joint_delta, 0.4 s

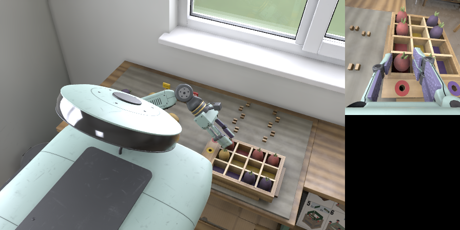R joints -71 85 77 121 48 64 41, 610 -118 79, -7 -81 -58, -99 0 12, 44. Torso joints 562. Base. Camera -219 -288 1014, 64 31 -70, 44 -90 0

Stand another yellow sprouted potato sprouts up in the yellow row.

R495504459428458613571500 B500500500
